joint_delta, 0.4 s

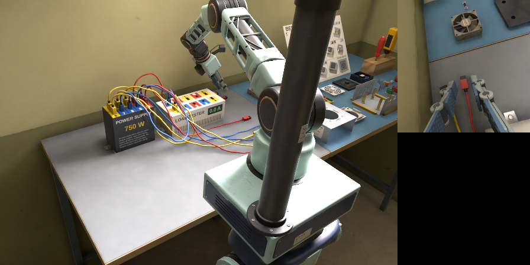R joints 14 67 -3 57 -38 53 -82, 661 -327 70, 0 -55 -83, -100 1 0, 30. Torso joints 439. Base. Camera -370 523 717, 67 -49 -55, -56 -82 4

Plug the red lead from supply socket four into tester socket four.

R496519492489494493511500 B500500500
